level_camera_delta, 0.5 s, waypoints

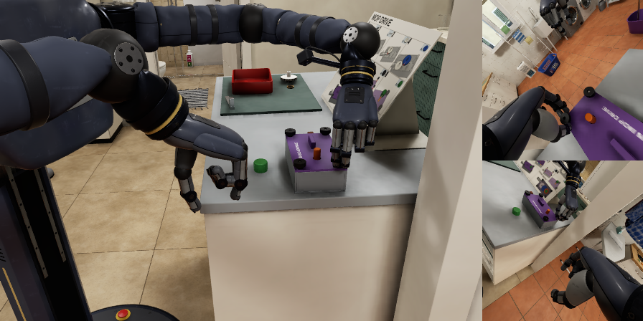R -46 280 449, 0 100 0, 90 0 43, 27, tips 15 17 124, 15 75 125, 6 43 74, -10 41 66, -21 39 59. L 178 334 661, 0 100 0, 27 0 96, 18, tips 15 -29 125, 24 -62 126, 6 -62 126, -10 -40 66, -22 -39 60. Base. Camera 1286, -2 45 89, 100 4 0

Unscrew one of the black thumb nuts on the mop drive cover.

R500500501500500500499t500500500i500500500m500500500l500499499 L500501501501446500482t503479493i498511496m499511495r500500495l501500497
